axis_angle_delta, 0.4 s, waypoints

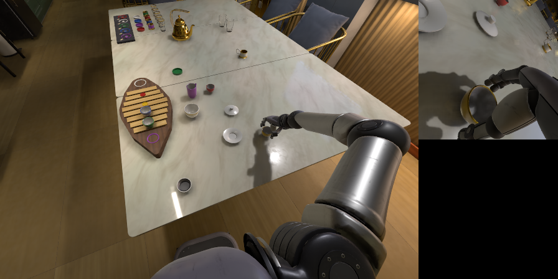R 532 -429 34, 0 0 -100, 99 11 0, 69, tips 13 -2 105, 20 80 106, 5 80 106, -8 34 55. Base. Head -15 55. Camera 120 -21 675, 55 -15 -82, -26 -97 0

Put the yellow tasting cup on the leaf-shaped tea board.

position: 0.0 0.0 0.0; rotation: -0.53 -0.61 -0.60 0.5; gripper: 4.9; thumb: 0.2 1.1 0.0; index: -0.2 -0.9 0.1; middle: -0.2 -1.2 0.0; ring: 0.0 0.0 0.0
base: 0.0 0.0 0.0
head: 0.2 -0.1
